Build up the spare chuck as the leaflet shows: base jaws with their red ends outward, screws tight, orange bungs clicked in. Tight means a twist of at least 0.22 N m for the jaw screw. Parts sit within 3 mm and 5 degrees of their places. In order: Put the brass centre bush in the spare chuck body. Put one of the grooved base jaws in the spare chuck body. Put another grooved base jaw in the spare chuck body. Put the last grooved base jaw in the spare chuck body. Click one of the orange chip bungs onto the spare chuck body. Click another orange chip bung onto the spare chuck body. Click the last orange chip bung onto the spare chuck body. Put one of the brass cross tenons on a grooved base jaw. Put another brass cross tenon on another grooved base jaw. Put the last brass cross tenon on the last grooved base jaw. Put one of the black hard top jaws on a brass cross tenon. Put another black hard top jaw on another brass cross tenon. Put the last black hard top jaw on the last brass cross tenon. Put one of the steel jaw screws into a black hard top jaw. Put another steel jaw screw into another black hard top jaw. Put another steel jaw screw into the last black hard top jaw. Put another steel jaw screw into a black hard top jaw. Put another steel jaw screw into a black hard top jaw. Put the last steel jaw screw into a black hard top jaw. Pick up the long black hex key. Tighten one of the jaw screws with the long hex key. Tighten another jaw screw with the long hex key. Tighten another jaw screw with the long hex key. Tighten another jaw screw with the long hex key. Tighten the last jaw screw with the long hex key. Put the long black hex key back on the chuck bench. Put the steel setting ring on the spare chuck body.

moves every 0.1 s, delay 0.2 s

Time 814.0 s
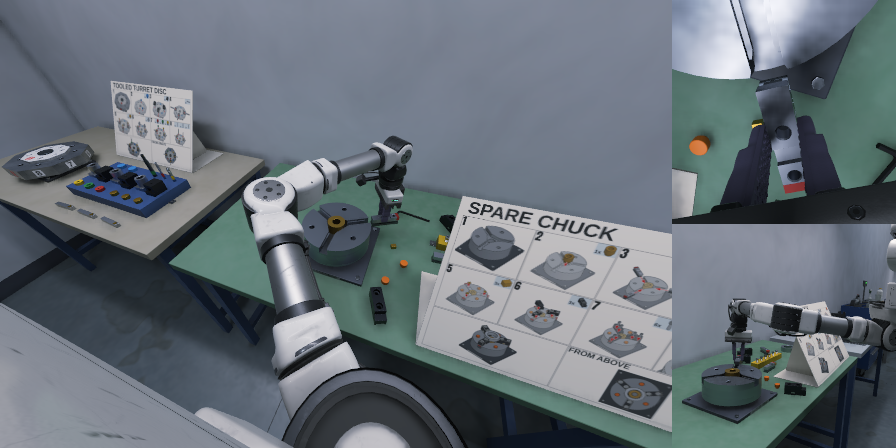C545 R540629382499600500483500598022e472568322

hold
R499499499500499499500
R498499499
R495499499
R494498499
R493498499
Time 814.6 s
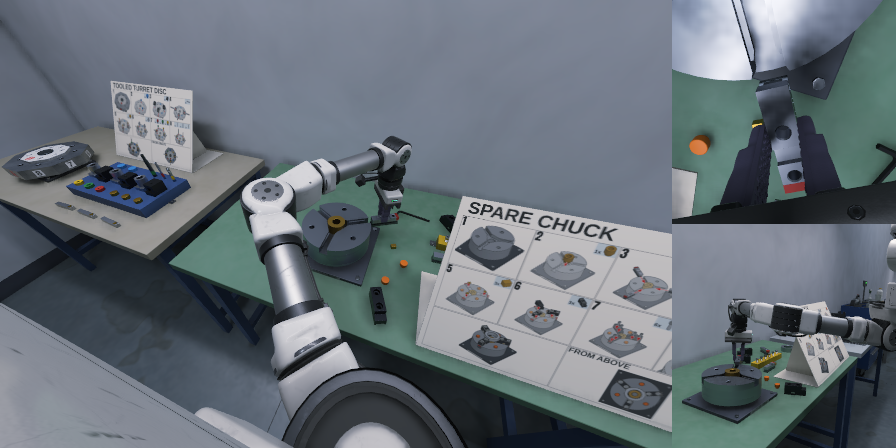C545 R540629382500600500482500598022e471568321

R494498499
R496499499
hold
hold
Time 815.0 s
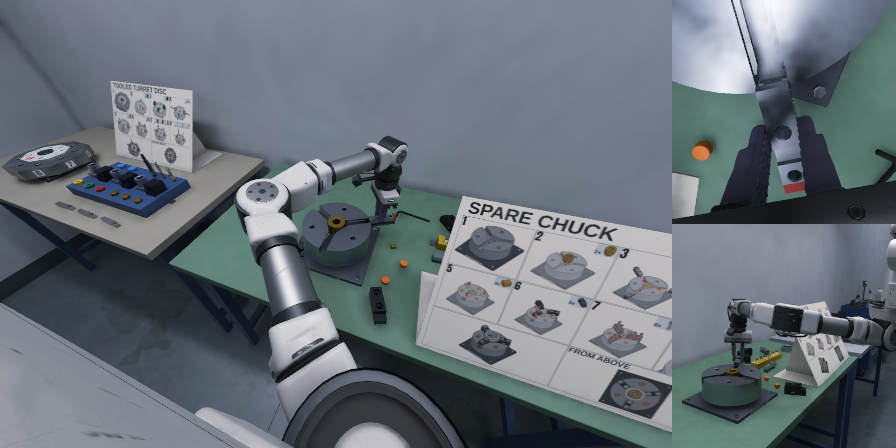C545 R537629381500600500482500598022e469568320

R497499499
R494498498499500500500
R488498498
R484499497
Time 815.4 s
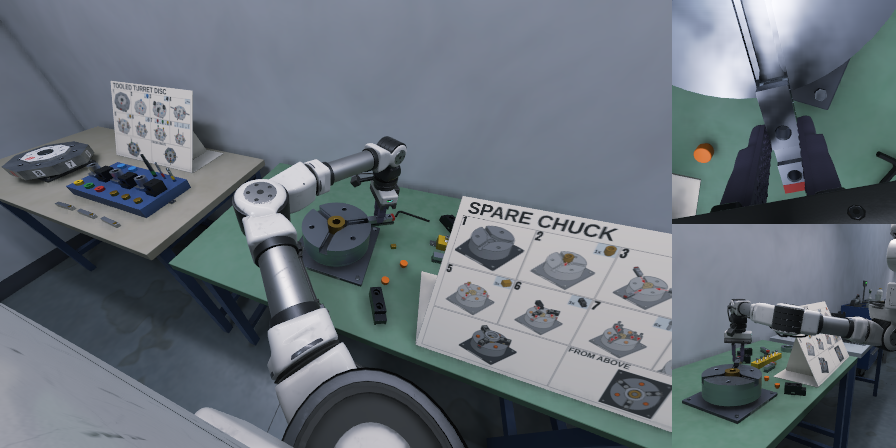C545 R536629381500600500482500598022e468568320

R480499496
R478498496
R476498495
R476499495
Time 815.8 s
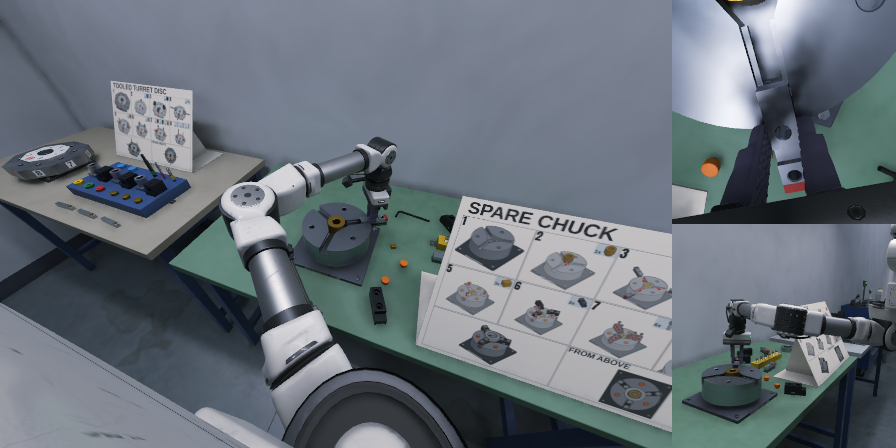C545 R529629380500600499482501598022e464568318

R479499496
R483499496
R489499497
R493499498
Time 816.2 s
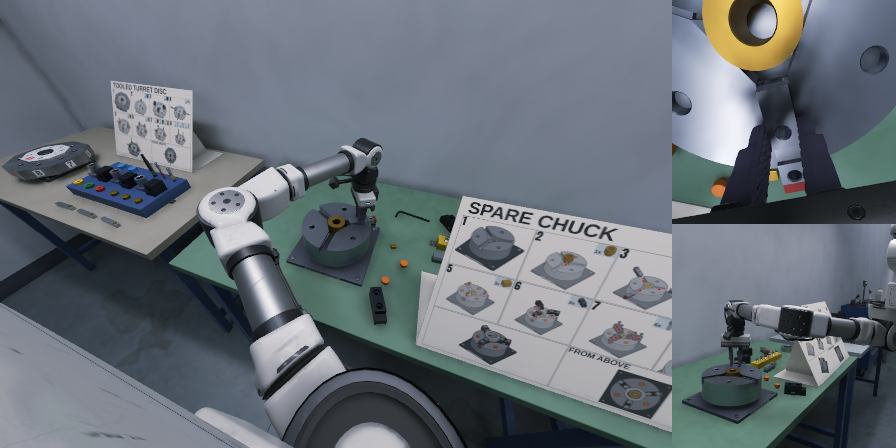C545 R520629378500600499482501598022e457568313

hold
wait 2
R500500499500500500515
hold
hold
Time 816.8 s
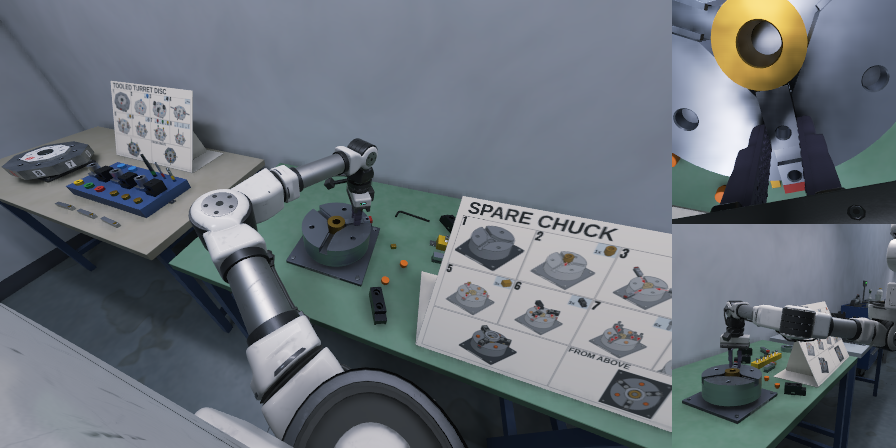C545 R517629378500600500482500598022e455568312

R500500499499499500500
hold
hold
hold
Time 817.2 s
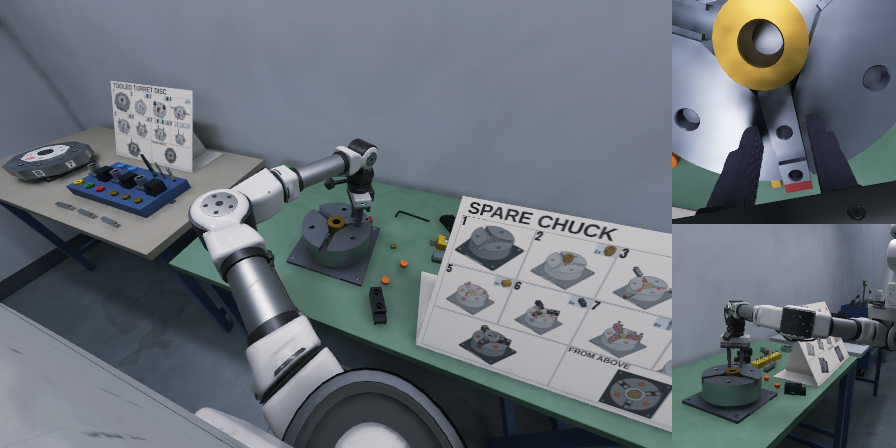C545 R517629378500600500482500598037e455568312

hold
R500494500
R502487500
R511479498501502497500
R523477496501505494525
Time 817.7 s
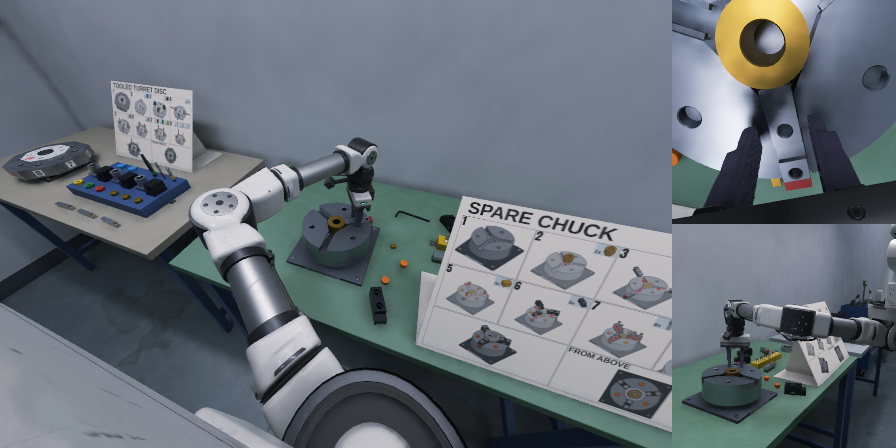C545 R517628378500600499481501598037e455568312

R541484491501508491500
R556495487501510489500
R564506483501511489500
R565511482501511490500
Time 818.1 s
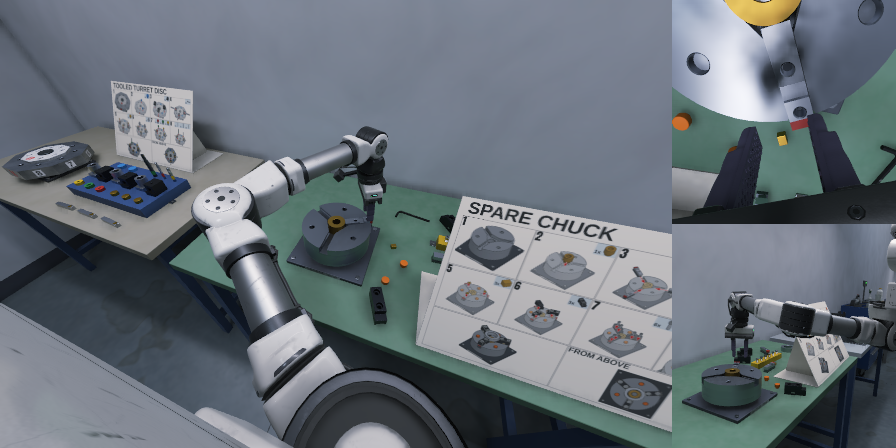C545 R530621375509600500490501599037e457566313

R565515480500510491500
R564516480499509492500
R564517480499509492500
R563518481500510493500
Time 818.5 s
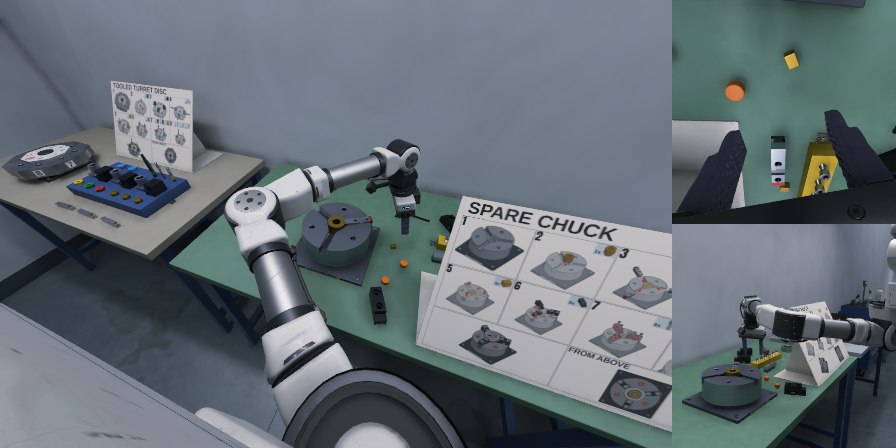C545 R557625368522597498505501600062e465572319

R562518482500510494500
R558517484499510495500
R546514488499509496500
R531510492500507497500
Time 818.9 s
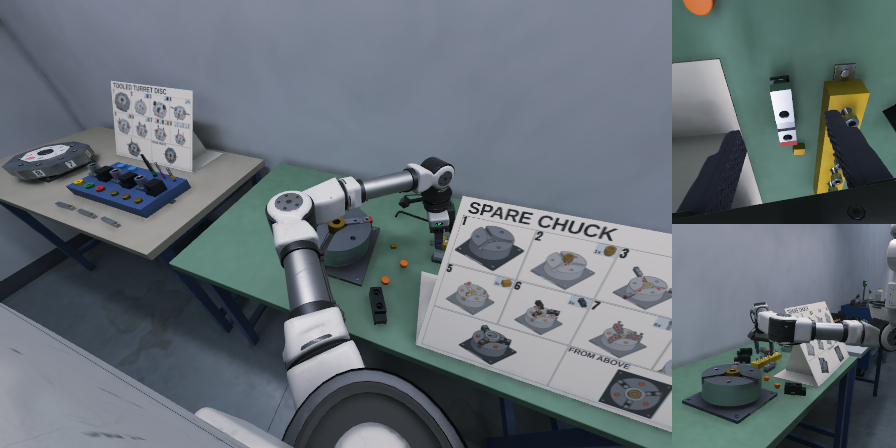C545 R583633360530595494519500598062e479578326

R515504496
hold
R500500500
hold
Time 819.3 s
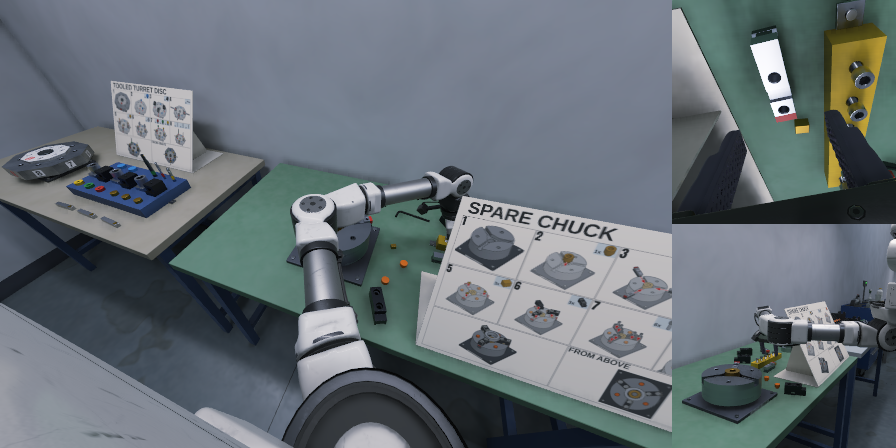C545 R594636357533594491526500596062e490582328

R500501500500500500480
R498506500
R497513500
R495521500
R495524501
